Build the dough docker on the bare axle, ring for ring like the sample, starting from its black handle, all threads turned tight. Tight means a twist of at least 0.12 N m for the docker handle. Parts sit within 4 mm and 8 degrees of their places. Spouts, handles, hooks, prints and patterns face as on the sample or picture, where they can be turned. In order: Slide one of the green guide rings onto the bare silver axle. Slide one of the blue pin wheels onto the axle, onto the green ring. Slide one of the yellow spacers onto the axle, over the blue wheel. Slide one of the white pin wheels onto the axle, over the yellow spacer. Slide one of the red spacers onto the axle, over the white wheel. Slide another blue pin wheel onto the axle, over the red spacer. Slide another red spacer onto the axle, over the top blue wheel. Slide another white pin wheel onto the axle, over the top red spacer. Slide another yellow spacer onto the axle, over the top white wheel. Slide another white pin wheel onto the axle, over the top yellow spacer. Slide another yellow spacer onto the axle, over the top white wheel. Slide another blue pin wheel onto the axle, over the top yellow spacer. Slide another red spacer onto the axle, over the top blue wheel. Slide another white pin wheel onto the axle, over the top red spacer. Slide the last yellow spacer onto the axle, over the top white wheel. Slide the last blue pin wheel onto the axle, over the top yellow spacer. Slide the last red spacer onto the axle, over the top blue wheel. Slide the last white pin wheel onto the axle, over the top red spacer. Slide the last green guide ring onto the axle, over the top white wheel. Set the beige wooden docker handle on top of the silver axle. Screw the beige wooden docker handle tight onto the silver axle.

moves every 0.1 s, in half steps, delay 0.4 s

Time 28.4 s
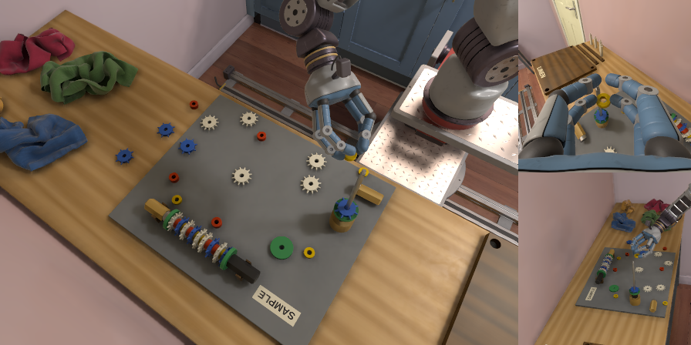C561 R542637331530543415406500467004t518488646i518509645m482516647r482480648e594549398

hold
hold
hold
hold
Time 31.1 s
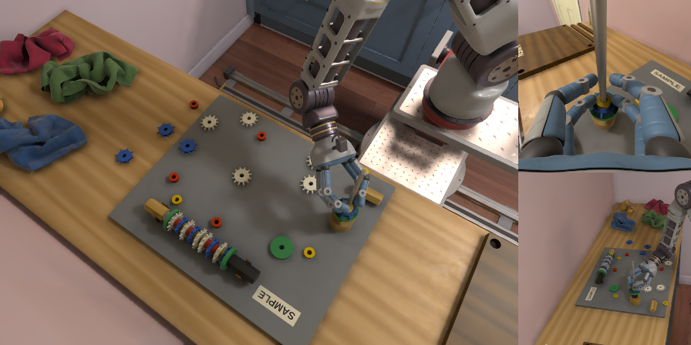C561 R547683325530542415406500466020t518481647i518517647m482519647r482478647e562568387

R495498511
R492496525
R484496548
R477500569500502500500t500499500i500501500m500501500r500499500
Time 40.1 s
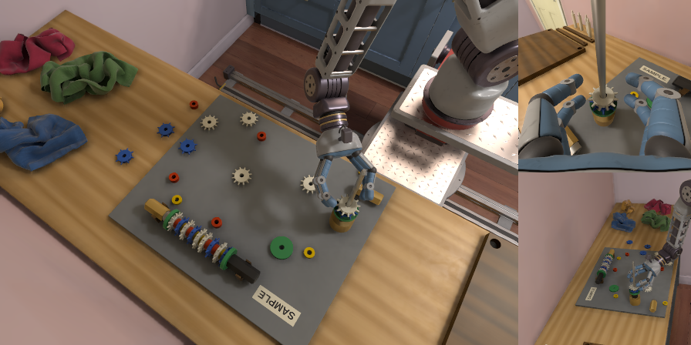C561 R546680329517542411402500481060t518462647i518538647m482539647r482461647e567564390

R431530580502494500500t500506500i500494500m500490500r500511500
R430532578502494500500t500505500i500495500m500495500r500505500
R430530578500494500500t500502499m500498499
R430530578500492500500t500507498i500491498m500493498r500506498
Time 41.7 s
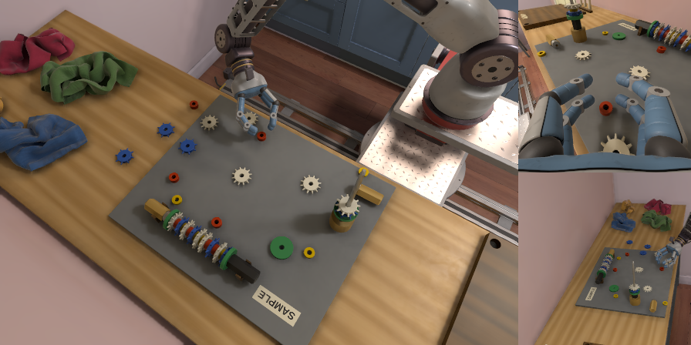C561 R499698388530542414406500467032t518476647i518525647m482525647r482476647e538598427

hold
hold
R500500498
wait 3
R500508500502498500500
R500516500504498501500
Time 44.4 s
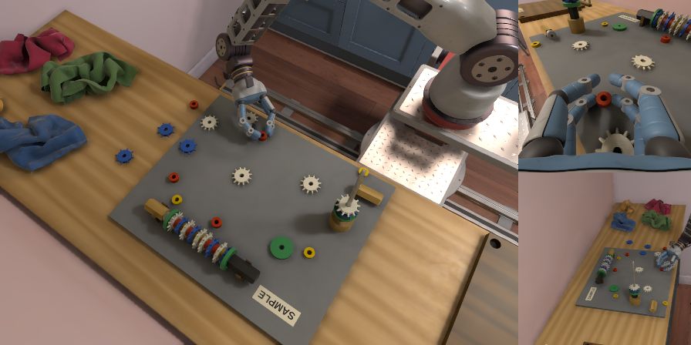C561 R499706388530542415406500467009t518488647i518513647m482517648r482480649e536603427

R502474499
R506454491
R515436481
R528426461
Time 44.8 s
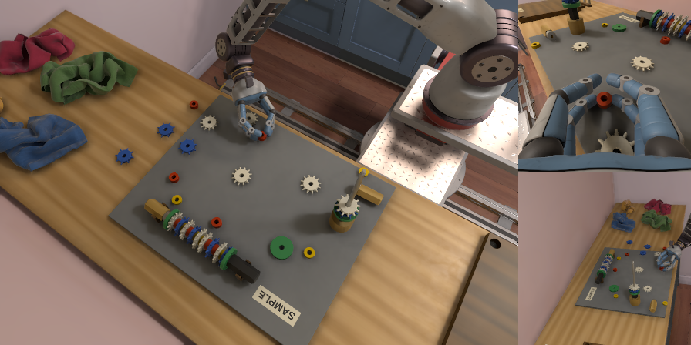C561 R499705387530542415406500467005t518489646i518510645m482517647r482481648e536603427

R542424446
R548424436
R550424436
R549424434
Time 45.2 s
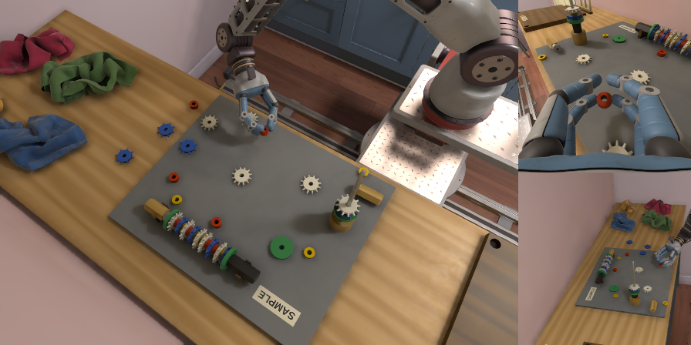C561 R502692383530543415406500467005t518489646i518510645m482517647r482481648e542591423

R548424436
R550424436498498500500
R550424436
R551426434
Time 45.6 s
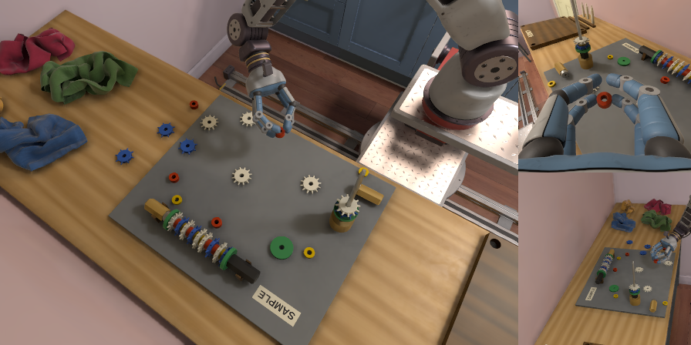C561 R512677371530543415406500467005t518489646i518510645m482517647r482481648e551578416

R551426434
R551428432
R552430430
R554434429
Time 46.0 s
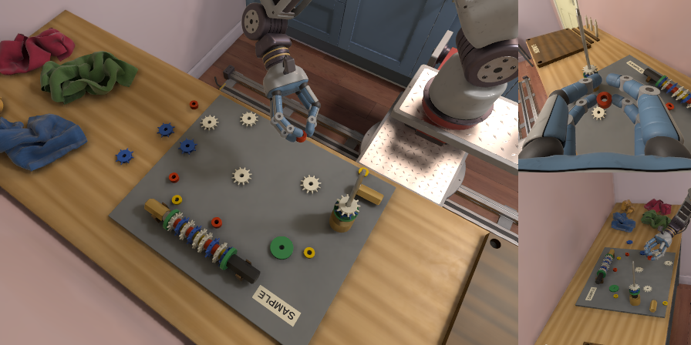C561 R523660356530543415406500467005t518489646i518510645m482517647r482481648e565564408

R556440429
R553454433
R548470439
R533486457
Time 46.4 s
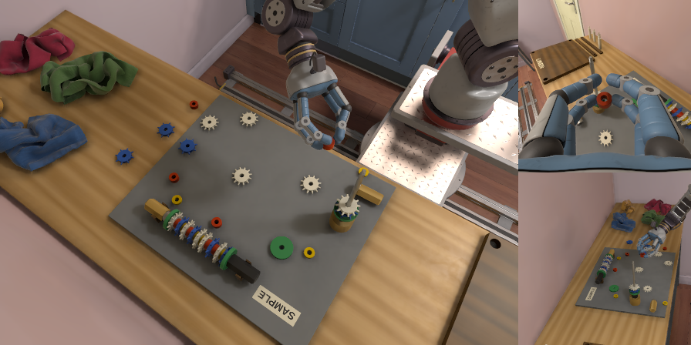C561 R534645341530543415406500467005t518489646i518510645m482517647r482481648e582554401

R521498474
R509502488
hold
hold
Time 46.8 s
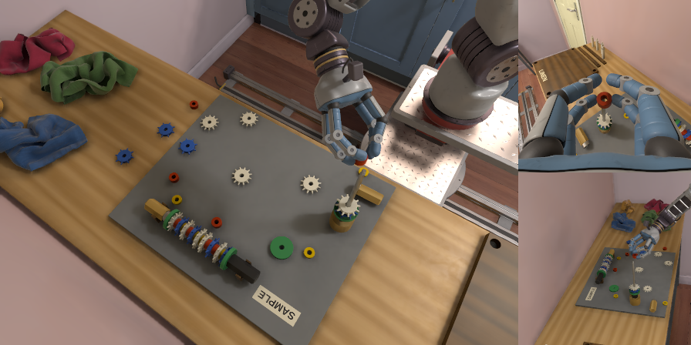C561 R545636327530543415406500467005t518489646i518510645m482517647r482481648e597548397

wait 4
R498510500
R496522499
R496532499
R498536500
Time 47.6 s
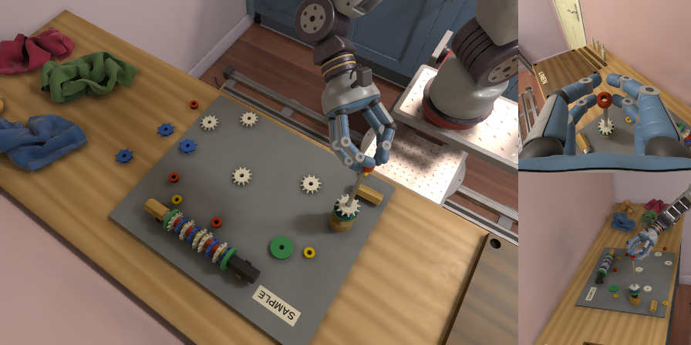C561 R547636325530542415406500467005t518489646i518510645m482517647r482481648e598548396

R500542500
R500552500
R500570500
R500588500
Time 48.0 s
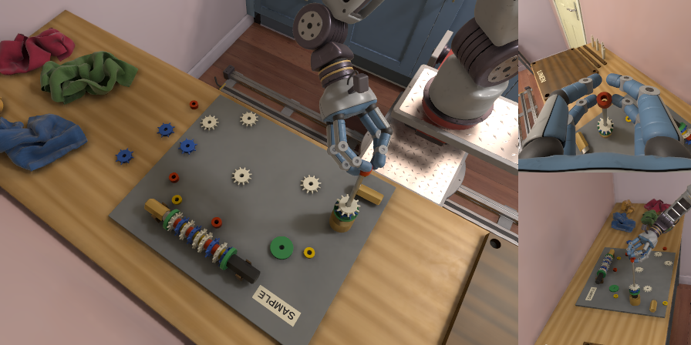C561 R546640325530542415406500467005t518489646i518510645m482517647r482481648e595549395

R500598498
R500598498
R500582500
R500560500
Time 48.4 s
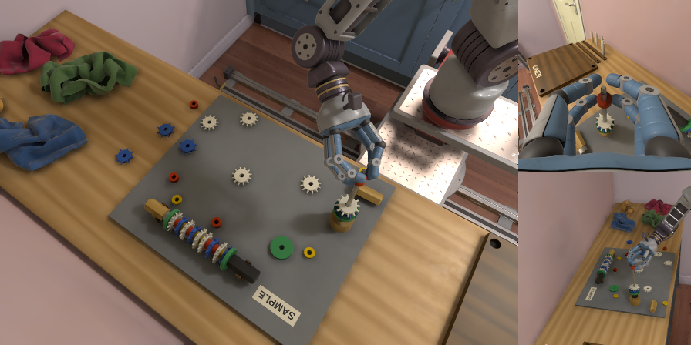C561 R547652325530542415406500466005t518489646i518510645m482517647r482481648e586553393

R500538500t500497500i500504501m500497498r500504498
R500524500t500491501i500510502m500503500r500498499
R500512500t500487501i500513502m500507500r500495499
Ri500511501m500507500r500494500
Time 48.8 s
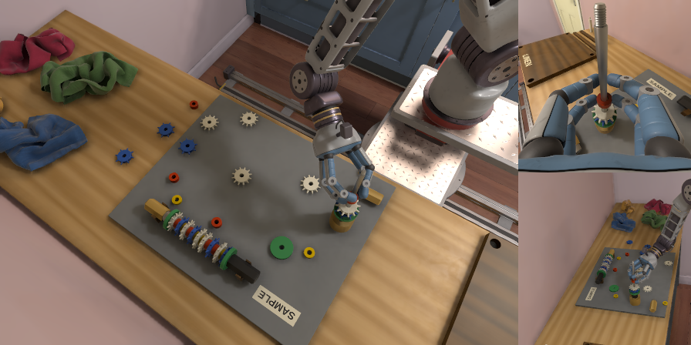C561 R547672325531542415406500466005t518489646i518510645m482517647r482481648e571562389

Rt500494500r500495500
Rr500498500
hold
hold
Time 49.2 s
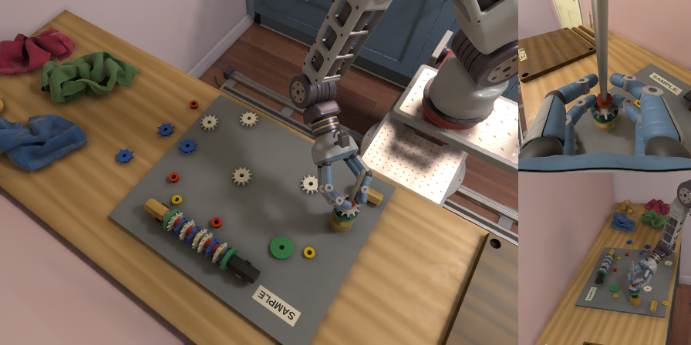C561 R547678325531542415406500466020t518481647i518518646m482520647r482480647e566565388

R495498511
R490496524
R481494545500502500500
R467496562t500498500i500502500m500501500r500498500
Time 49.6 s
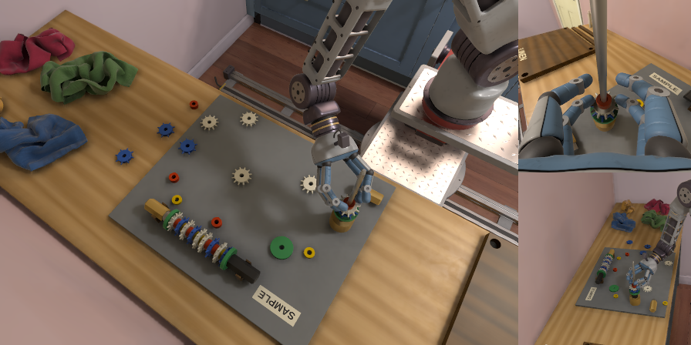C561 R547678325531543415406500466032t518476647i518524647m482525647r482475647e566565388

R441502566500506500500t500495500i500505500m500505500r500495500
R420512559500510500500t500493500i500507500m500507500r500493500
R409518552500514500500
R406522547500514500500
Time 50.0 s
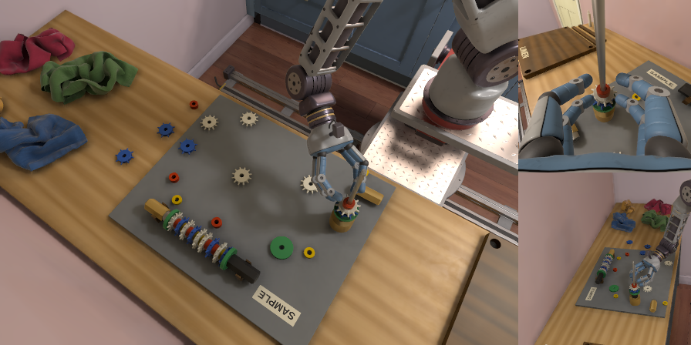C561 R544677332530543415406500467032t518475647i518524647m482525647r482475647e565565391

R407522545500514500500
R405522545500514500500
R405522545500516500500
R405522545500516500500
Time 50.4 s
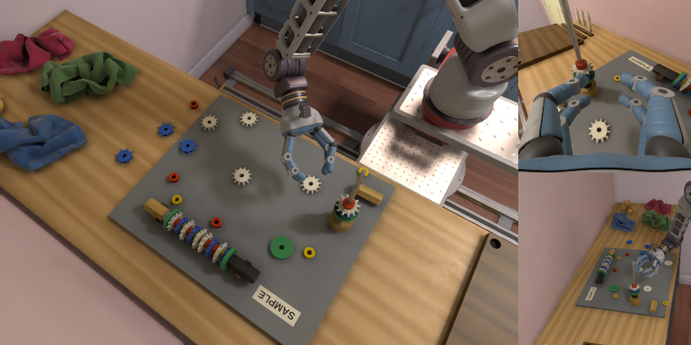C561 R526680344523542412403500475045t518469647i518531647m482531647r482469647e559569400

R405520545500514502500
R405522545500514502500
R407522543500516500500
R407522545502516500500
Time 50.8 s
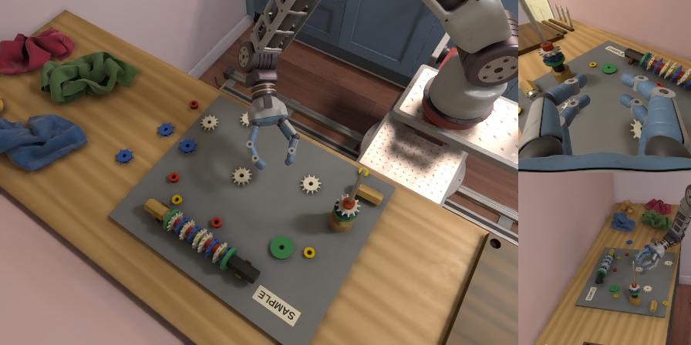C561 R502686355513542410401500486047t518468647i518531647m482532647r482468647e548581409

R405520545502516500500
R405520545500516500500
R405522543500516500500
R407522543500514502500
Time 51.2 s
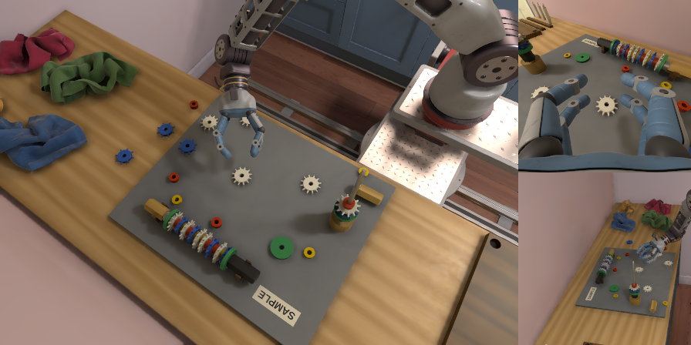C561 R484690364504542409400500495047t518468647i518531647m482532647r482468647e542589413

R416518540500514502500
R430516533500512500500
R451512523500508500500
R470508513500506500500
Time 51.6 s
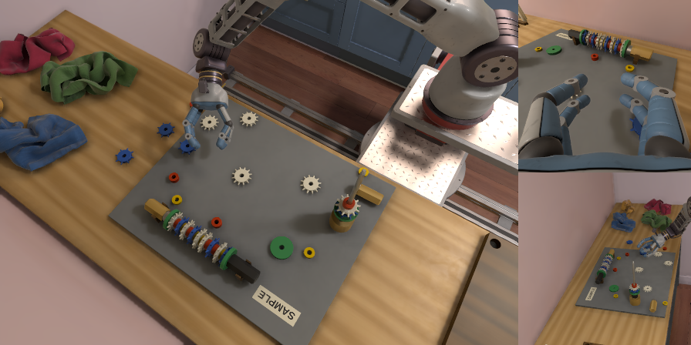C561 R462695374494543410400500506047t518468647i518531647m482532647r482468647e535601419

R486502507
hold
hold
hold
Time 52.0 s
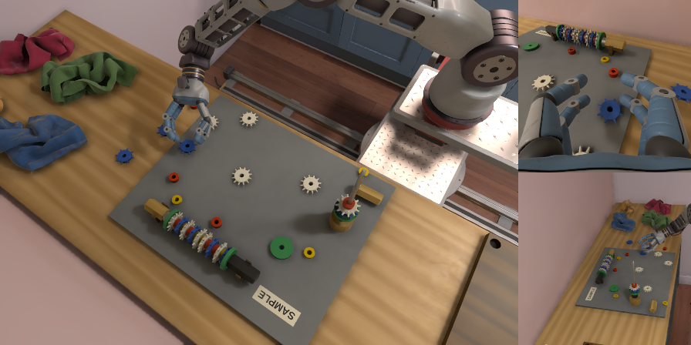C561 R448698380488542410401501514047t518468647i518531647m482532647r482468647e530614423

hold
R498508500502500500500
R498518500
R498530500504502501500
R498536500504502499500
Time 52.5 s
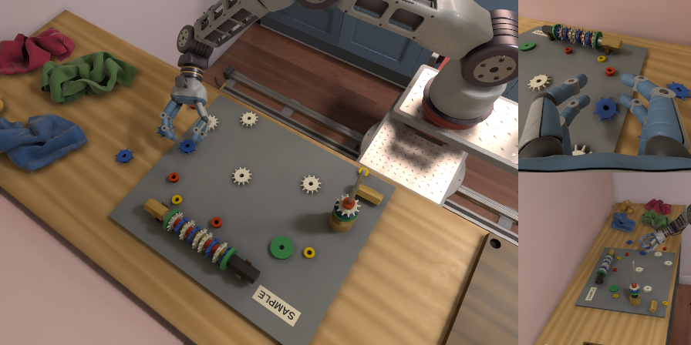C561 R448698381487542410401500514047t518468647i518531647m482532647r482468647e530614423

R498530500
R500520500
hold
hold
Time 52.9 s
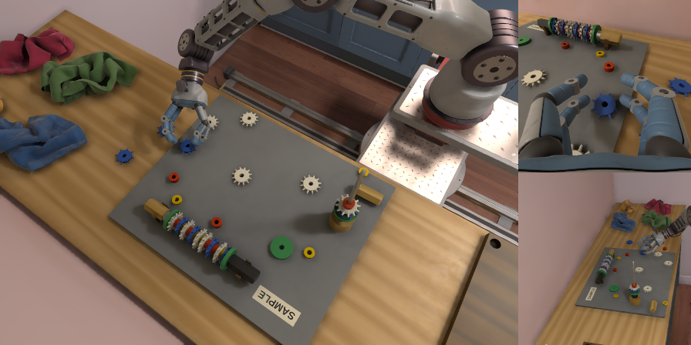C561 R447703381486544411401500515047t518468647i518531647m482532647r482468647e529616423

R500502502498500501500t500502500i500498500m500498500r500502500
R500502502496500501500t500505500i500494500m500494500r500505500
R500502502496500501500t500509500i500491500m500491500r500509500
Rt500510500i500489500m500489500r500512500
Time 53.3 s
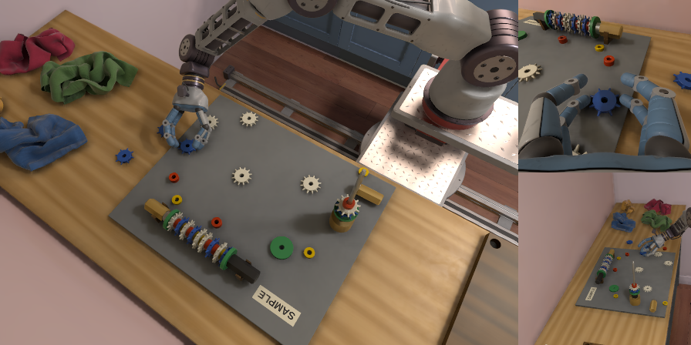C561 R447706380487545412401500515047t518468647i518531647m482532647r482468647e528619423

Rt500505500i500495500m500494500r500513500
Rt500505500i500495500m500494500r500507499
Rt500502500i500497499m500496499r500506498
R499502498t500504499i500494498m500492498r500509497
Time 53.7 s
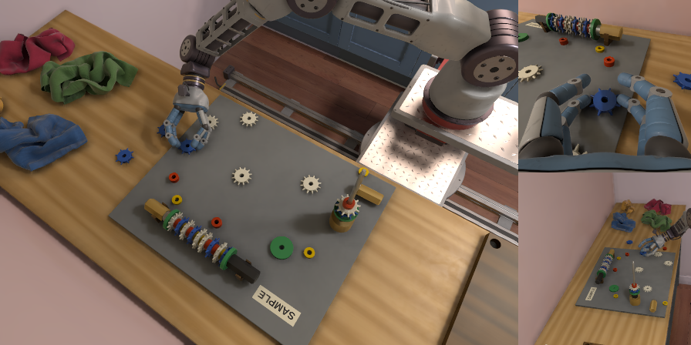C561 R447706381487542410401500515034t518475647i518525647m482526647r482469647e528620423

R499500498t500502499m500493497
R498496500
R498486500
R502474499r500509498
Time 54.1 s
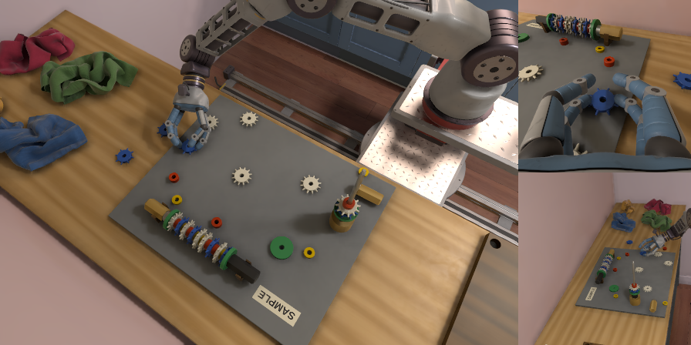C561 R447706381487542410401500515022t518480647i518519646m482523647r482471648e528620423

R510458494500498500500
R521444489500496500500
R543438475500490500500
R565440462500486500500
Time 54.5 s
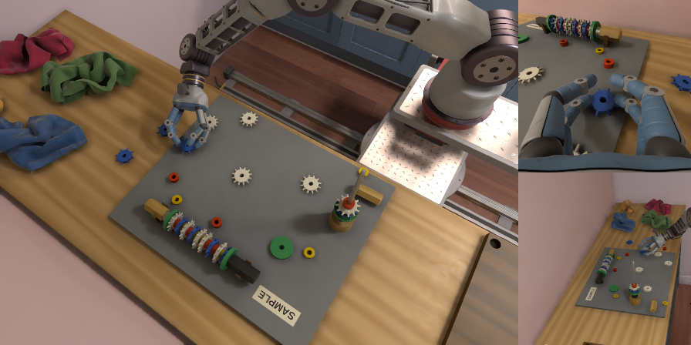C561 R447704381486542410401500515017t518482646i518516645m482523647r482472647e528619423

R574442456500484500500
R576442457500482500500
R577444455500482500500
R579444455500482498500
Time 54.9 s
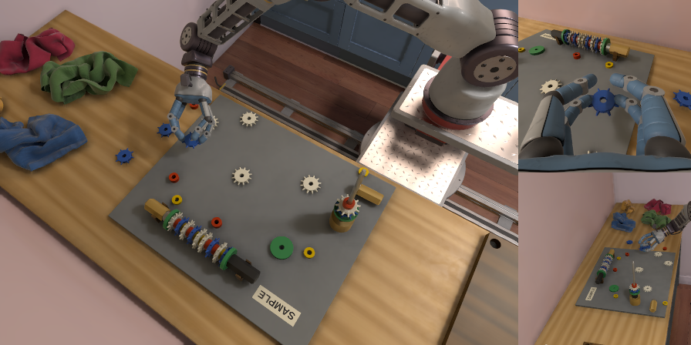C561 R456691375492542410400500509017t518482646i518515645m482523647r482472647e534604420

R579444455500480498500
R577446455500482500500
R577446455500482500500
R579444455500482500500
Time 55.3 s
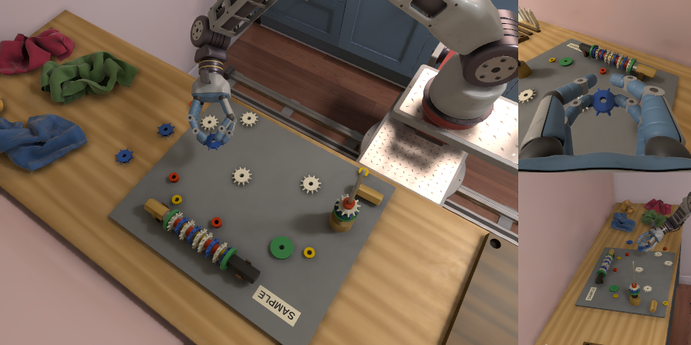C561 R472680367502542409400499498017t518482646i518515645m482523647r482472647e540592416

R576444457500482500500
R577444455500482500500
R577444455499482498500
R579444455499482498500
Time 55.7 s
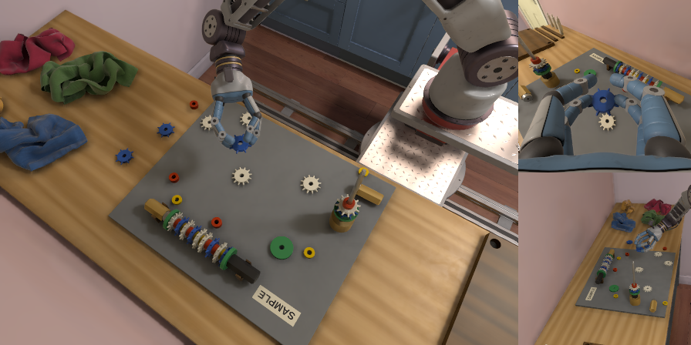C561 R489668357514543411401500485017t518482646i518515645m482523647r482472647e550579410

R579446455500482500500
R579446455500480500500
R579448455500482500500
R579452453500482500500
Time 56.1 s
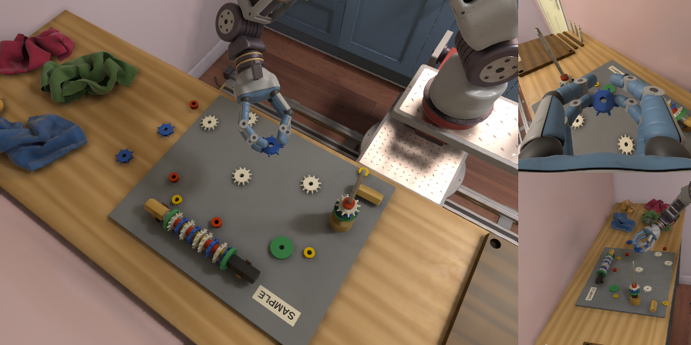C561 R506655347525542413404500472017t518482646i518515645m482523647r482472647e561567404

R582454452500482500500
R582460452500482498500
R576470457500484498500
R564482464498486500500
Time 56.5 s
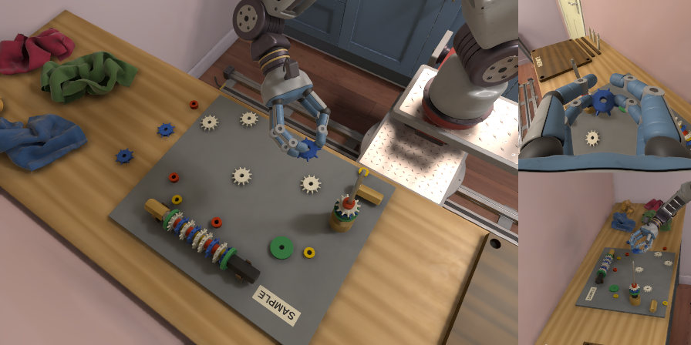C561 R524644338536543417408500460017t518482646i518515645m482523647r482472647e574559398

R545492474498490500500
R527500484500494500500
R512504493
R502502499
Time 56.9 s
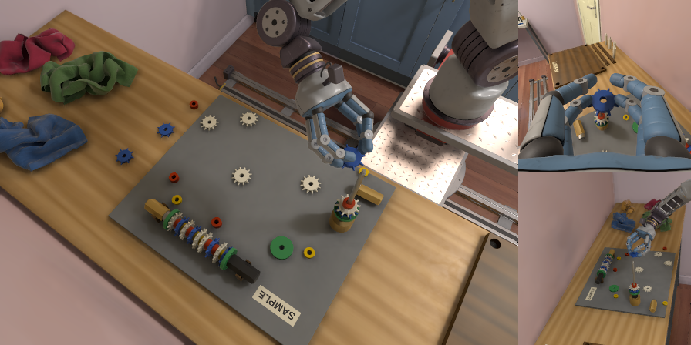C561 R542636328547543423414500449017t518482646i518515645m482523647r482472647e586553394

hold
hold
hold
hold
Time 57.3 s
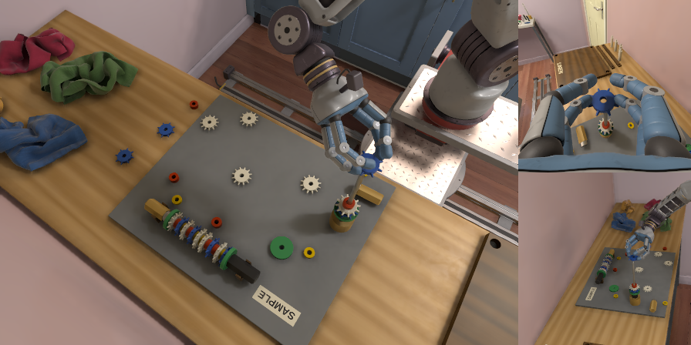C561 R547636325549543424416500445017t518482646i518515645m482523647r482472647e589551393

hold
R499510498
R497520497
R499530498
R500534500
R500540500
R498548500
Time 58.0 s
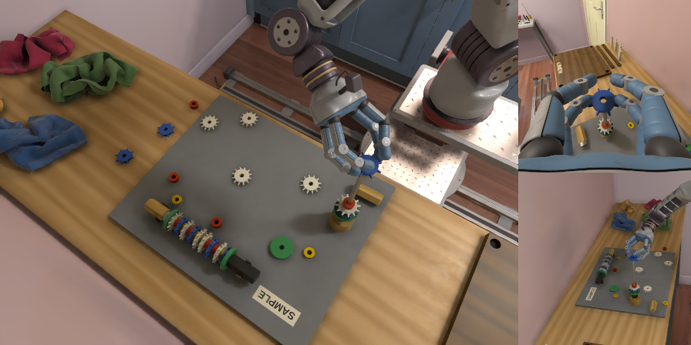C561 R547637325549543424416500445017t518482646i518515645m482523647r482472647e588552393

R500564500
R500582500
R500592500
R500592500500500500500
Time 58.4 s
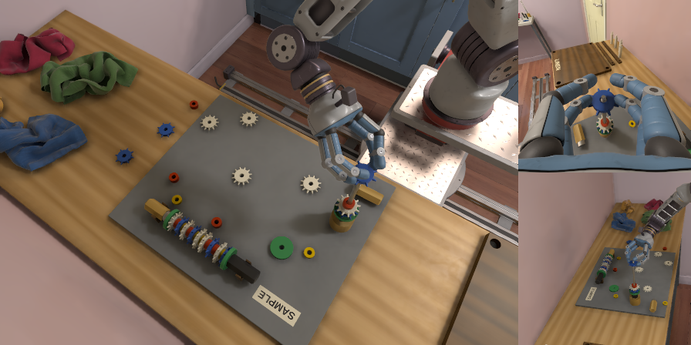C561 R547645325549543424416500445017t518482646i518515645m482523647r482472647e584554391

R500576500
R500556500r500508498
R500536498t500495500i500506501m500498499r500504498
R500524498t500486501i500515502m500508500r500495499
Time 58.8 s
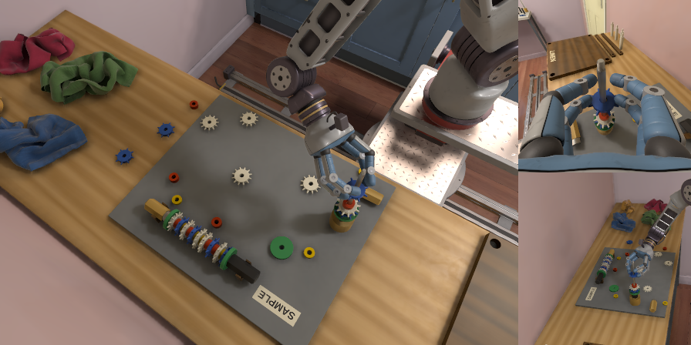C561 R547663325550542424416500445017t518482646i518515645m482523647r482472647e573560388

R500512500t500481501i500522502m500514500r500490500
Rt500484501m500515500r500489500
Rt500491500m500510500
hold
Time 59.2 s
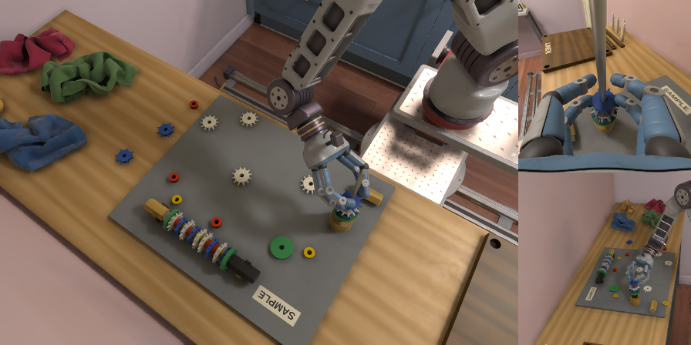C561 R547674324550542424416500445021t518480646i518518645m482524647r482472647e564567386

Rr500499500
hold
R500498502
R494498509
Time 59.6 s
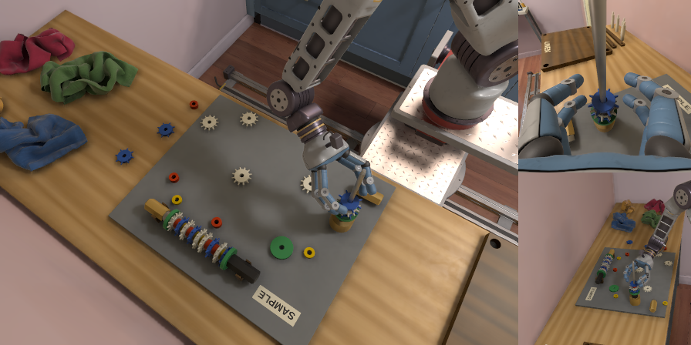C561 R547675324550542424416500445058t518462647i518537647m482538647r482462647e563568385

R487496520
R470494538
R455494551500502500500t500502500i500498500m500498500r500502500
R433504550500508500500t500505500i500494500m500495500r500505500
R414514541500512500500t500509500i500491500m500491500r500509500
R402522530500514500500t500511500i500489500m500489500r500511500
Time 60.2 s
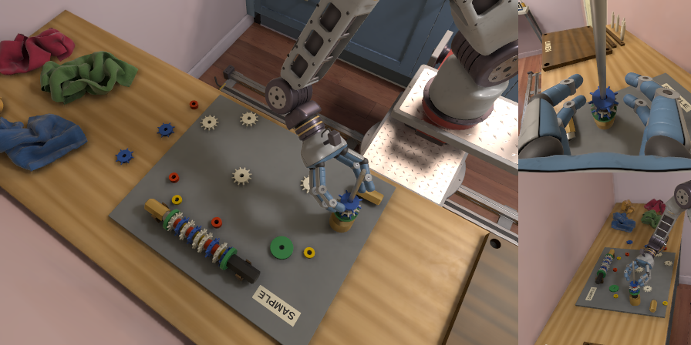C561 R546675327550543424416500445060t518461647i518538647m482538647r482462646e563568387

R402524524500514500500t500502500i500497499m500497500r500503500
R400526523500516500500t500507498i500490497m500490498r500510498
R400526523500518500500t500502500i500497500m500498500r500502500
R400526521500518500500t500502500i500500501m500499500r500501500
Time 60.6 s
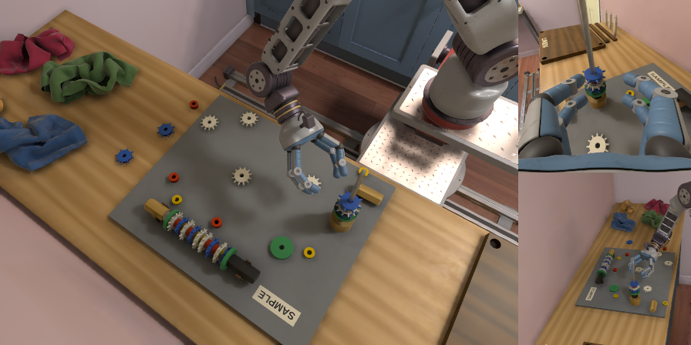C561 R531676337546542422414500449051t518466647i518533647m482534647r482465647e557571394

R402526522500516500500t500504500i500494499m500494499r500506499
R402526522500516500500t500500501i500499500m500499500r500500501
R400526521500518500500t500502500i500496500m500497500r500503500
R400526523500518502500i500503501m500502501r500499501
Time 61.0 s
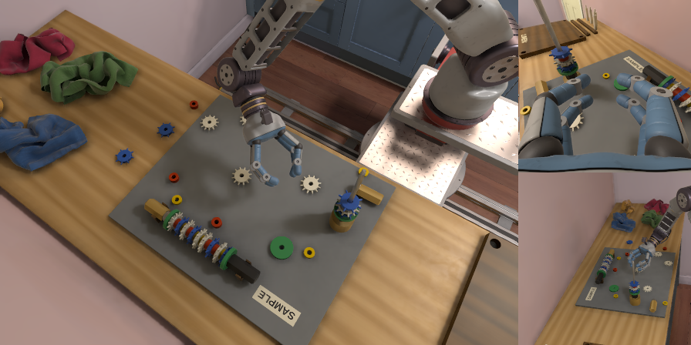C561 R509681342537542417409500460034t518474646i518524645m482525646r482475646e547582398

R402526522500518502500
R400524521500518500500i500502500
R400524521500516500500
R402526522500516500500
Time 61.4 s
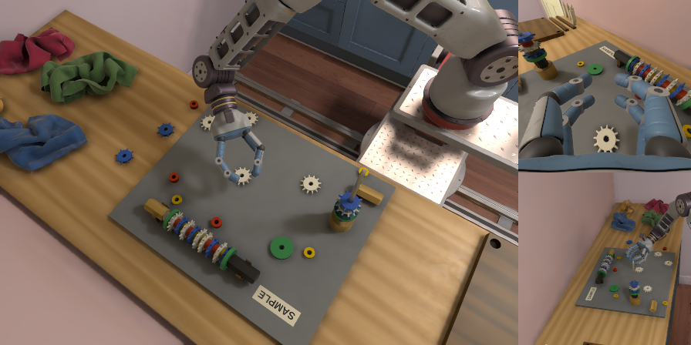C561 R484688347525542413404501472031t518475647i518522646m482523646r482476646e536597403

R402526522500518502500
R411522520500516502500
R426518515500514500500
R448514510500510500500
